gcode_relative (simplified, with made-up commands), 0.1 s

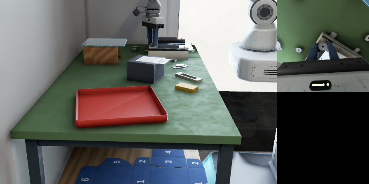R 526 -46 76, -1 0 -100, 65 -76 0, 28. Base. Camera 428 1509 402, 10 -93 -34, -99 -11 0

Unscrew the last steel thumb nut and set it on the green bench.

G91 G1 X0.0 Y0.0 Z0.0 A-0.2 B0.0 C-10.5 S17.3
